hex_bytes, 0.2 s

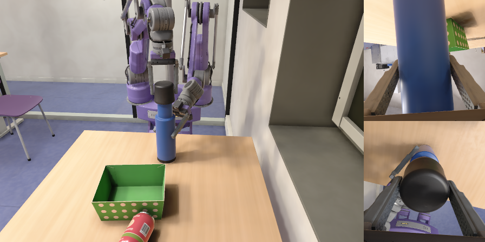R -64 340 877, 0 100 0, -100 0 -9, 72. L -66 508 872, -48 42 -77, 85 0 -53, 73. Camera 634, 0 47 88, 100 0 0

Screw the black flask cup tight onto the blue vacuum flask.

8027FE837800800800394800800800800800800371
